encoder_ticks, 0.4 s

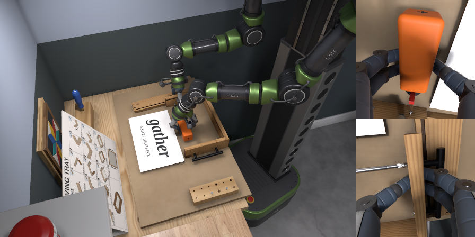R joints 21 -11 99 35 -90 84, 380 -280 911, -2 -9 -100, -27 -96 9, 9, tips 0 -13 144, 12 14 146, -12 13 145. L joints -43 11 72 -13 -51 -146, 447 -122 904, -13 -8 -99, 95 -28 -10, 35, tips 0 28 145, 12 -25 145, -12 -25 145. Torso joints 827. Base. Camera 893 571 1951, -33 -55 -77, -84 54 -3
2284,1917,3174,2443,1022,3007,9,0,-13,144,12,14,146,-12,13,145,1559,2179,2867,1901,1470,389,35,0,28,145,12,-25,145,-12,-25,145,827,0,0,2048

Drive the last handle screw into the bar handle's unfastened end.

2279,1917,3167,2445,1028,3008,0,0,15,129,12,-17,128,-12,-20,125,1559,2176,2872,1903,1471,391,20,0,-10,127,12,2,135,-12,5,133,826,0,0,2048
